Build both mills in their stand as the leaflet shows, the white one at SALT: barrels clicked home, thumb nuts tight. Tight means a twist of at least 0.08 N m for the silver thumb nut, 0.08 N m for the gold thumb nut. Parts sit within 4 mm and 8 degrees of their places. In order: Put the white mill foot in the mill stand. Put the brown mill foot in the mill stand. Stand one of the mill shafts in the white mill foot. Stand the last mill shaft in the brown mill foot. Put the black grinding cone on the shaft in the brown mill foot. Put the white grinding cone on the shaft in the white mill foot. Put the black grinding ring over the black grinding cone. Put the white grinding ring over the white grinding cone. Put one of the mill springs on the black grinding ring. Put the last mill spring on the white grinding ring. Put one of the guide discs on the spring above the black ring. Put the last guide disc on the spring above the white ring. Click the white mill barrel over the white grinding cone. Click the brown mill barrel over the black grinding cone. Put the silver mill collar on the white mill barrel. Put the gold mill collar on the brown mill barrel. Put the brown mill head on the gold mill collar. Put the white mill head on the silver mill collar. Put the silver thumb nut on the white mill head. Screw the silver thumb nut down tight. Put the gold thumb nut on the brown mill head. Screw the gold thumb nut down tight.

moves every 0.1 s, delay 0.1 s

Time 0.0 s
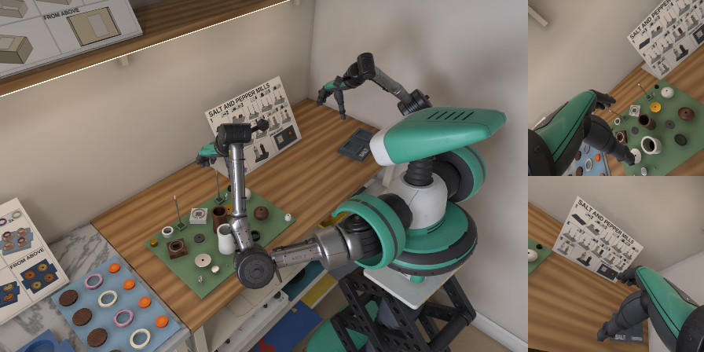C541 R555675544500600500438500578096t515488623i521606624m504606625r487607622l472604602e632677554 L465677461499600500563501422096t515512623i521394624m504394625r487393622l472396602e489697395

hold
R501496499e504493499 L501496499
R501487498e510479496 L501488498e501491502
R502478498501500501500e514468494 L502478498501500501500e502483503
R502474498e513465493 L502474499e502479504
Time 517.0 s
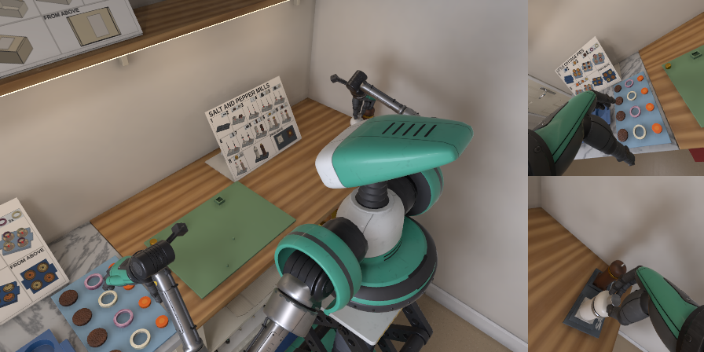C541 R593710593500600501562500579018t515529624i524561625m506563626r490543556l478542551e637682515 L422696378499600500588501453096t515512623i521394624m504394625r487393622l472396602e479712326

Rt500501500i499500500m500499500r500500499l500500499
Rt500499500m500500501
Ri500501500m500501500
Rt500498500i500502500m500502500
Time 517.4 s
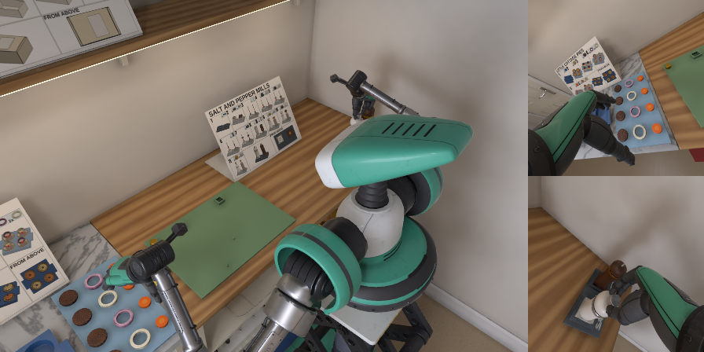C541 R592710593500600500562500579020t515528625i523562625m506564626r490543556l478542551e637682515 L422696378499600500588501453096t515512623i521394624m504394625r487393622l472396602e479713326

Rt500498500i500503500m500503500
Rt500495500i500507500m500506500r500500502l500500501
Rt500495500i500508500m500506499r500499504
Rm500504499r500499503l500499504
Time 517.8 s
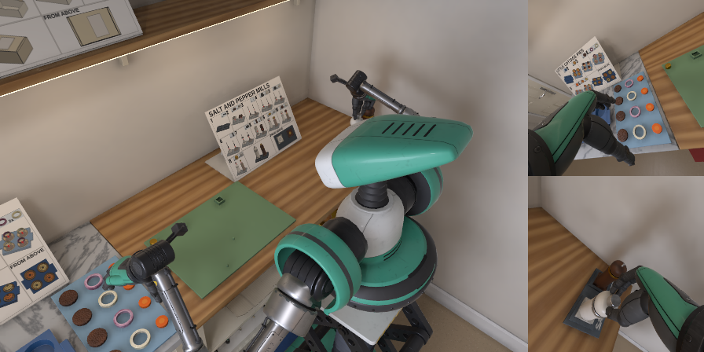C541 R592710593500600500562500579029t515524625i523567625m506569626r490543557l478541551e637682515 L422696378499600500588501453096t515512623i521394624m504394625r487393622l472396602e479713326

Rt500499500r500498506l501498506
R500500500500497500500
R500499500500479500500r500500504l500500503
R500498500500460500500r500500502l501500502e533442474
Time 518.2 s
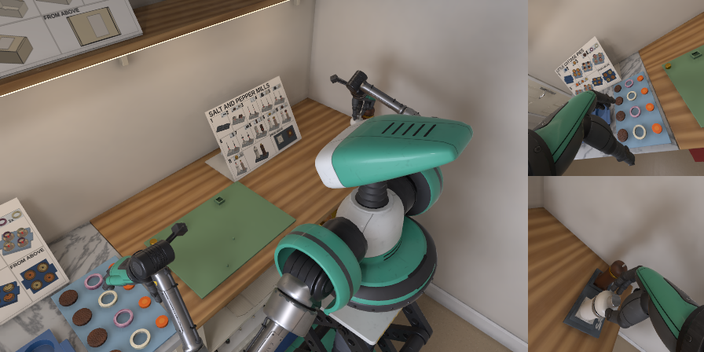C541 R592710593500600500558500582034t515522625i523571625m506572625r490540563l478539557e637682515 L422696378499600500588501453096t515512623i521394624m504394625r487393622l472396602e479713326

R500498498500450500500r500500502
R501499498499447501500
R501499498500448501500l500500501
R501498500500451502500
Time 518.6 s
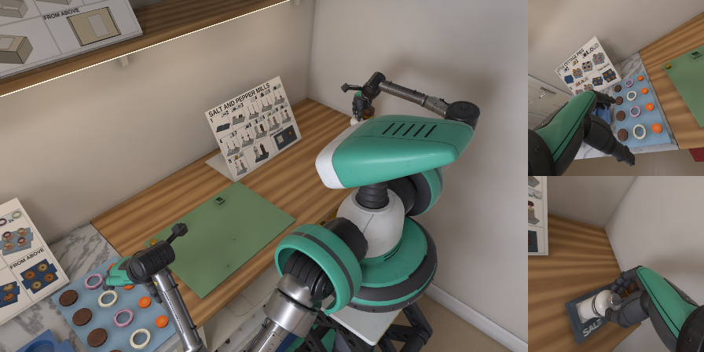C541 R592710592501600499490501599034t515522625i523571625m506572625r490540565l479539559e648661504 L422696378499600500588501453096t515512623i521394624m504394625r487393622l472396602e479713326

R501499501500453502500
R501499501500453501500
R501500500500451501500
R500500500500449501500
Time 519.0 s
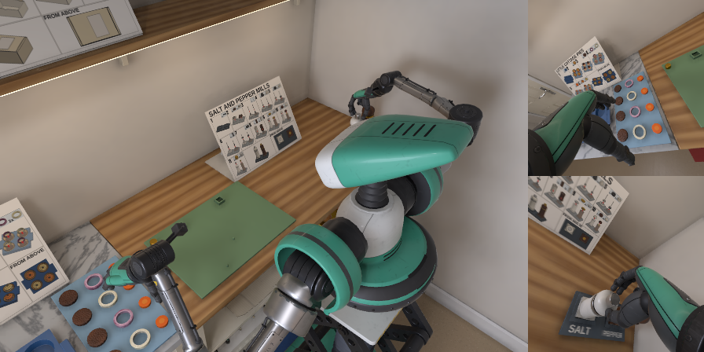C541 R593710593501600500429501571034t515522625i523571625m506572625r490541566l478539559e650662502 L422696378499600500588501453096t515512623i521394624m504394625r487393622l472396602e479713326

R500500500500447501500
R501500500500446500500
R500502499499453500500
R498502498498473500500
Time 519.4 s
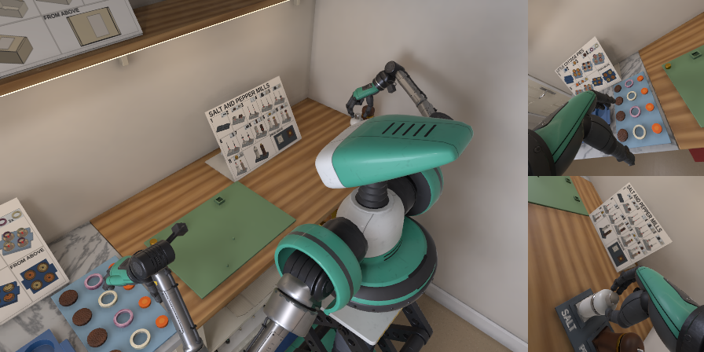C541 R593709593499600502400499503034t515522625i523571625m506572625r490541566l478540559e638677514 L422696378499600500588501453096t515512623i521394624m504394625r487393622l472396602e479713326

R498500498
hold
hold
hold
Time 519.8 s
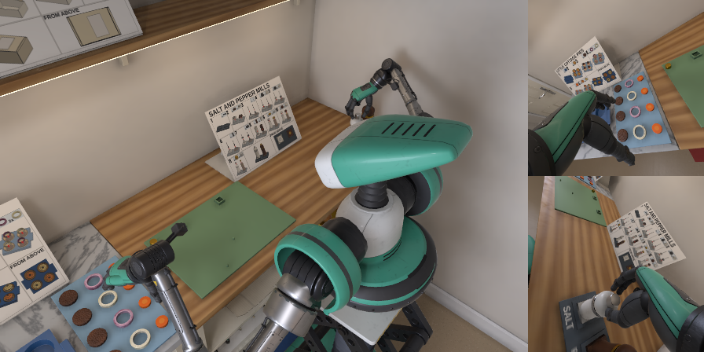C541 R593709592499600500401499488034t515522625i523571625m506572625r490541566l478540559e628681520 L422696378499600500588501453096t515512623i521394624m504394625r487393622l472396602e479713326

hold
Rt500506500i500496500m500496500
Ri500495500m500495500
Rt500506500i500495500m500495500
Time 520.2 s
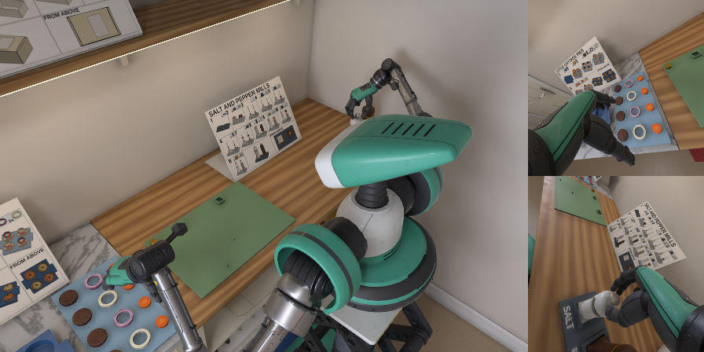C541 R593710593500600500401500488032t515523625i523571625m506571625r490541566l478540559e628681520 L422696378499600500588501453096t515512623i521394624m504394625r487393622l472396602e479713326

Rt500505500i500495500m500495500
Rt500502499i500499500m500499500
Rt501510497i500495499m500496498r500500499l500500499
Rt501515495i500494498m500494497r500500497l501500497
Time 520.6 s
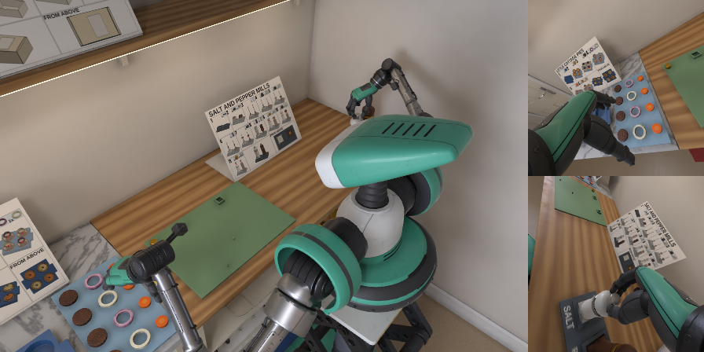C541 R593710593500600500401500488021t515529624i523565625m506566625r490541566l478539559e628681520 L422696378499600500588501453096t515512623i521394624m504394625r487393622l472396602e479713326

Rt501511497i500495498m500495498
R501499500500507500500t501511497i499495498m500494498r500500497l501501497
R501499500501526500500t501512497m500493498r500500497
R500498500501542500500t501514496i499494499l500500498
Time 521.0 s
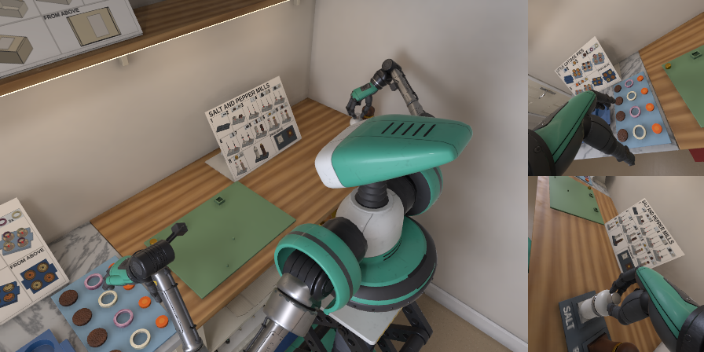C541 R593710593500600500400500496017t515532624i524563625m506565625r490540562l479540556e630680519 L422696379499600500588501453096t515512623i521394624m504394625r487393622l472396602e479713326

R499498499500549500500t502516495i499493498m500492497r500500497l500500498e547459464
R499498499500550501500m499491497l500500498
R499499500501549501500t502516495i498492498m499490497r500501497l500501498
R499499500501548500500t502514495i499493498m500491497l500501498
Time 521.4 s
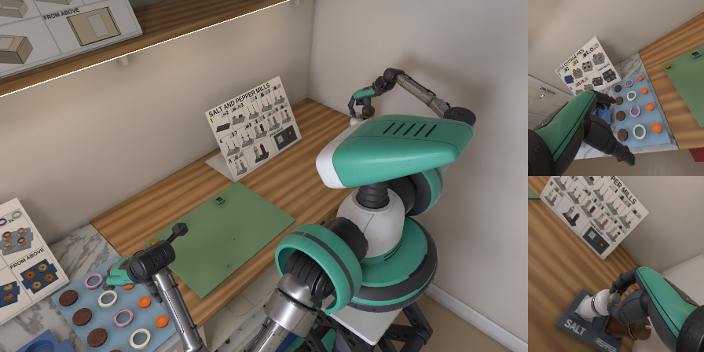C541 R593710592500600499421501561016t515532624i524563625m506564625r490540559l479540553e648667506 L422696378499600500588501453096t515512623i521394624m504394625r487393622l472396602e479712326

R499499500501547500500t501514496i499494498m500493497r500501498
R500499501501546501500t501512496l500501499
R500499501501547500500t501512497i499495499m500494498r499501499
R499499501501548500500t501511497e490507513
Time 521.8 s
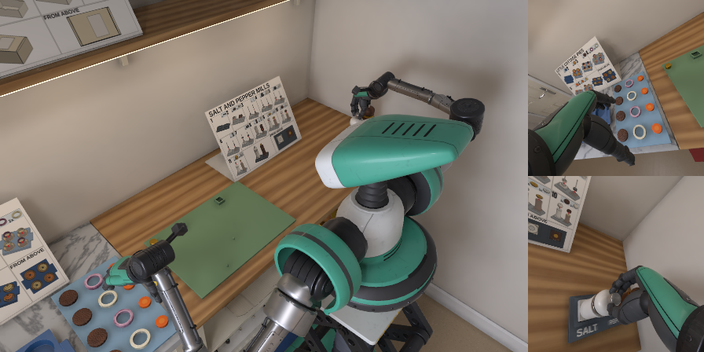C541 R593710592500600499476500597016t515532624i524562625m506564625r490542557l478542551e650656501 L422696378499600500588501453096t515512623i521394624m504394625r487393622l472396602e479712326

R499499502501544500500r500501499
R499499502500539500500t501510497i499496499r500501499
R501499501500535499500t501509498m500495498
R503501500500534499500t501508498i499497499e472575525
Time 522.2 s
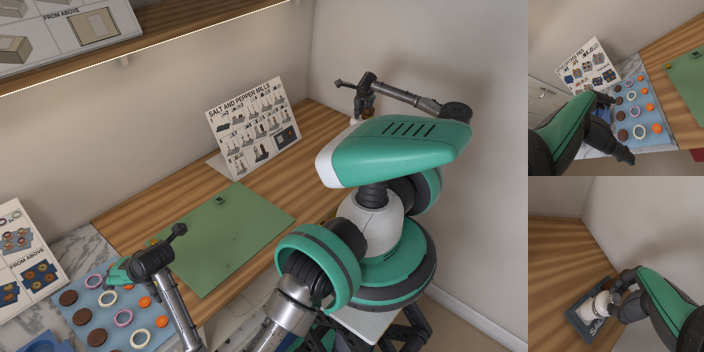C541 R592710593499600500536500593017t515532624i524563625m506564625r490543556l478542551e645664508 L422696378499600500588501453096t515512623i521394624m504394625r487393622l472396602e479713326

R504502499499534500500
R499501499499531500500t501507498m500496498
R498500498499519499500i499497499e476517511
R498500498499507499500m500496499
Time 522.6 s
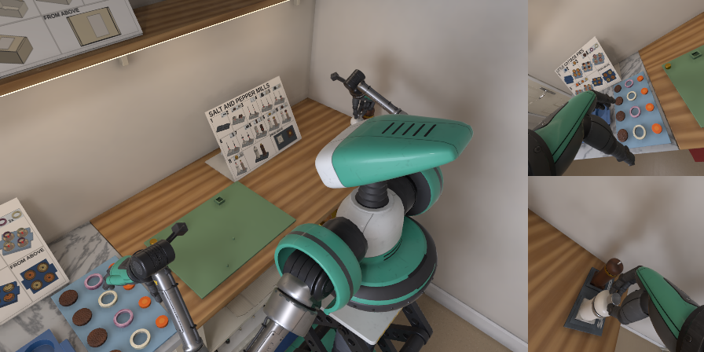C541 R593710594499600501570500571017t515531624i524563625m506564625r490543556l478542551e633688516 L422696379499600500588501453096t515512623i521394624m504394625r487393622l472396602e479713326

Rt502508498
Rt502510498i499496499m500495499
Rm500495498
Rt501509498
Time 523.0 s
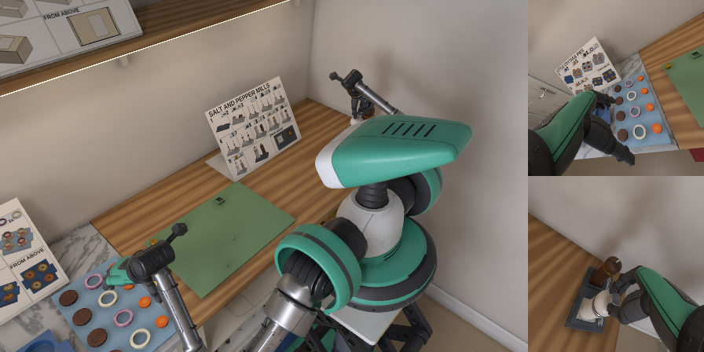C541 R593710593500600500575500567017t515532624i524563625m506564625r490543556l478542551e630689518 L422696378499600500588501453096t515512623i521394624m504394625r487393622l472396602e479713326

Rt500504499i500498499m500497499
Rt500500499i500499500m500500501
Rt500499500i500501500m500501500
Rt500499500i500502500m500502500
Rt500498500i500503500m500503500
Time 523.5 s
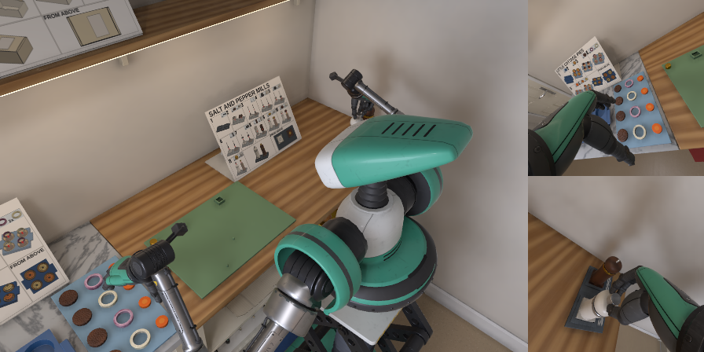C541 R593710593500600500575500567019t515530624i524564625m506565626r490543556l478542551e630689518 L422696378499600500588501453096t515512623i521394624m504394625r487393622l472396602e479713326

Rt500498500i500503500m500503500
Rt500493500i500506500m500505500r500499504l501498502
Rl500499503
Rr500497504l501498505
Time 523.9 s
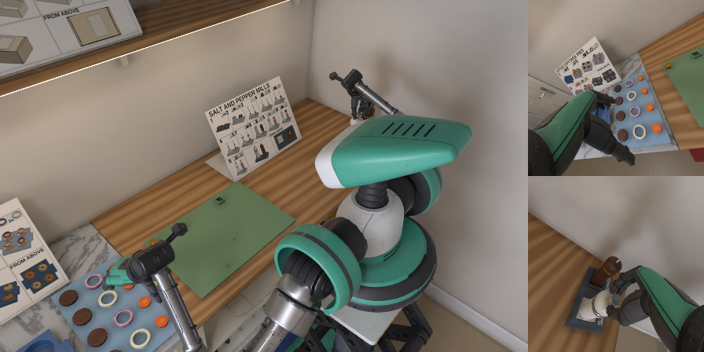C541 R593710593500600500575500567025t515528624i524567625m506568626r490543556l478542551e630689518 L422696378499600500588501453096t515512623i521394624m504394625r487393622l472396602e479713326

Rr500499505l500499504
R500500500500492500500r500499505
R501500501500478500500r500500504l500500502
R502499501501467500500
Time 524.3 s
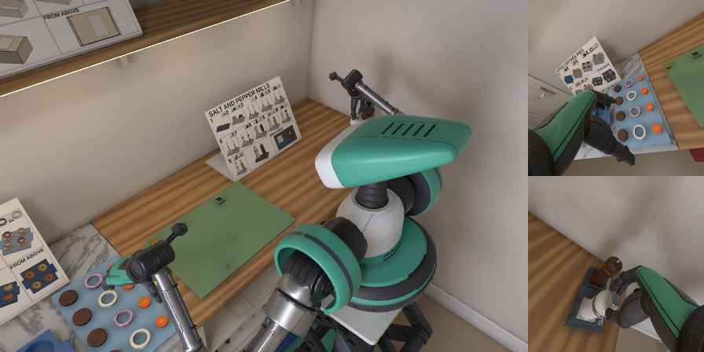C541 R592710593500600500572500570034t515522624i524571625m506572626r490540563l478540557e631688517 L422696378499600500588501453096t515512623i521394624m504394625r487393622l472396602e479713326

R499497499501462500500r500500502l500500502e538425474
R497496498500460501500r500500501
R500498498499459501500l501500501e519449473
R500499499499455501500
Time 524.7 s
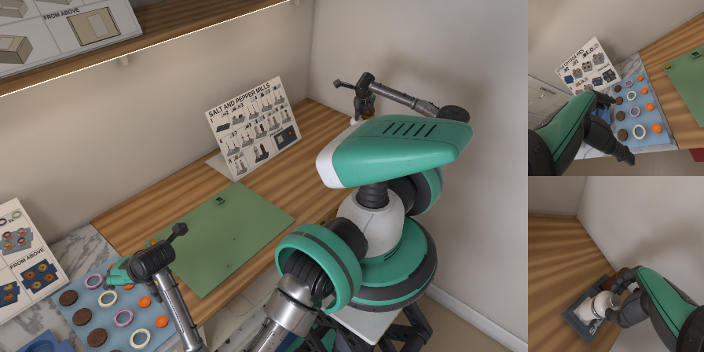C541 R592710593501600500528500596034t515522624i524571625m506572626r490540566l478540559e645664508 L422696378499600500588501453096t515512623i521394624m504394625r487393622l472396602e479713326

R501499500500453502500
R502499501500453502500
R502499500500454501500
R501499500500453501500
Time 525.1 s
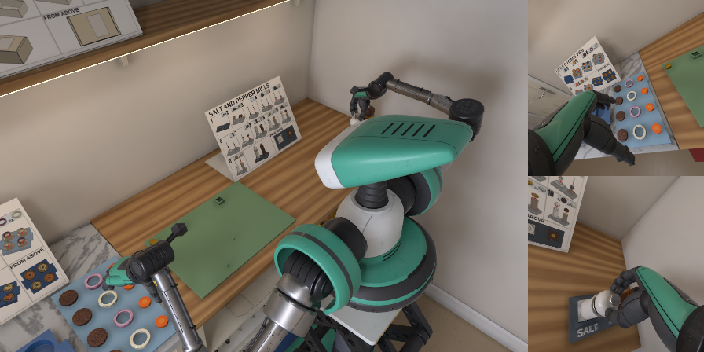C541 R592710592501600499463501593034t515522624i524571625m506572626r490540566l479540559e650658501 L422696378499600500588501453096t515512623i521394624m504394625r487393622l472396602e479713326

R501499500500453501500
R500500500500452501500
R500500500500450501500
R501501500500450500500
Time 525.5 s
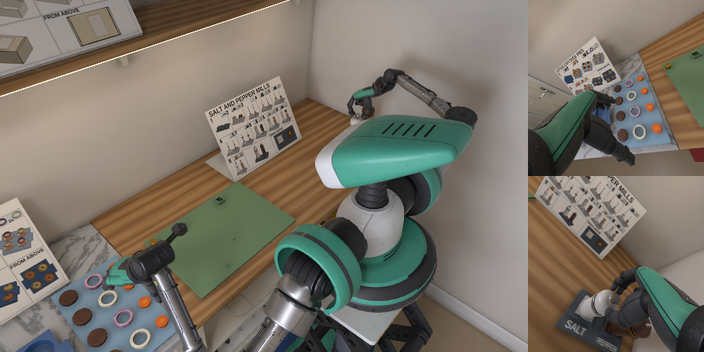C541 R593709592500600500413500549034t515522624i524571625m506572626r490540566l479540559e647668507 L422696378499600500588501453096t515512623i521394624m504394625r487393622l472396602e479713326

R500502499499453500500
R499502498499470500500
R498500498499488499500
hold
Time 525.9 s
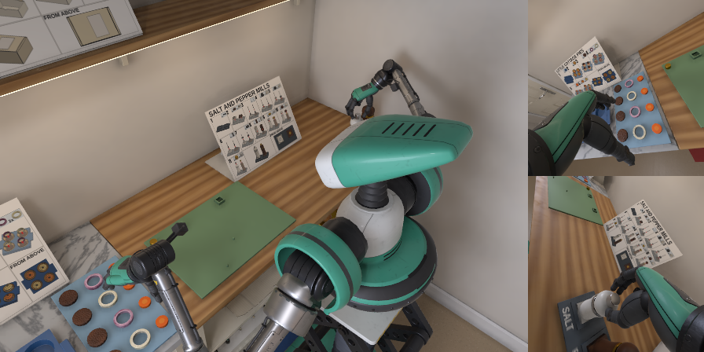C541 R593710593498600501401498490034t515522624i524571625m506572626r490540566l479540559e630681519 L422696379499600500588501453096t515512623i521394624m504394625r487393622l472396602e479713326

hold
hold
hold
Rt500505500i500496500m500494500
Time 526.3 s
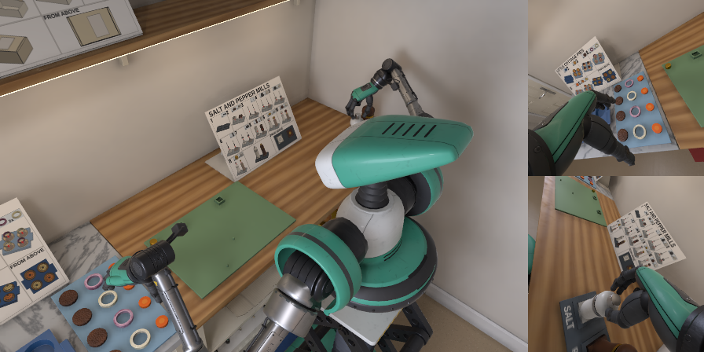C541 R593710592500600500401500488034t515522624i524571625m506572626r490540566l479540559e628681520 L422696378499600500588501453096t515512623i521394624m504394625r487393622l472396602e479713326

hold
Rt500505500i500496500m500494500
Rt500505500i500496500m500495500
Rt500504500i500496500
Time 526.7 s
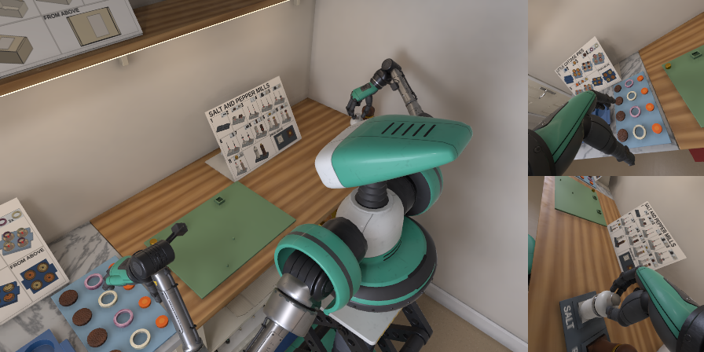C541 R593710592500600500401500488025t515527624i524567625m506566626r490540566l479540559e628681520 L422696378499600500588501453096t515512623i521394624m504394625r487393622l472396602e479713326

Rt500504499i500499500m500497499
Rt501514495i499495498m500493496r500501498l500500498
Rt502522492i498491497m500489495r500500497
R501500501500511500500t501517494i499493498r500500497l500500497
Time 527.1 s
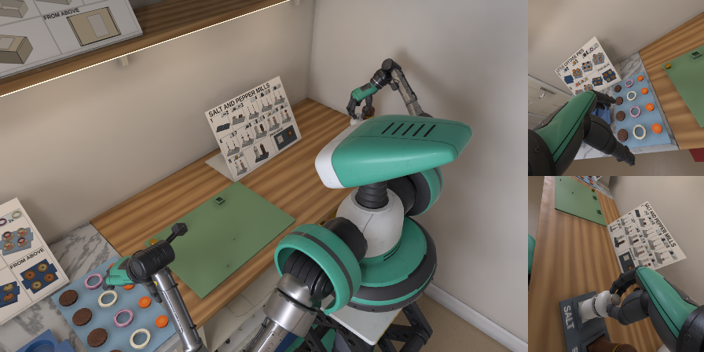C541 R593710592500600500401500488018t515530624i524564625m506564626r490540566l479540559e628681520 L422696378499600500588501453096t515512623i521394624m504394625r487393622l472396602e479713326

R501499501500530500500t501517494m499488495r500500497
R500498500501544500500t500514496i499495499m499489496r500500497l501501498
R499498499501549500500t500516495m499488496r500500497l501501498e545453464
R499499499500550501500t500515495m500489496r500500497l500501498
